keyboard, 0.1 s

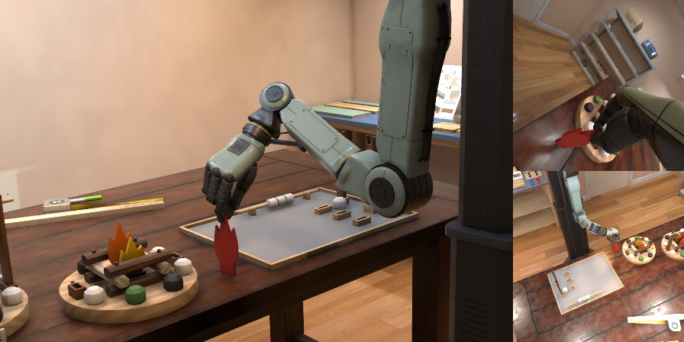R -87 447 1413, -29 95 9, -60 -10 -80, 0, tips 19 47 148, 22 68 150, 8 52 82, -14 48 73. Base. Camera 1504, -1 25 97, 100 5 0

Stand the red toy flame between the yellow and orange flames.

> a1 r7 s1 e1
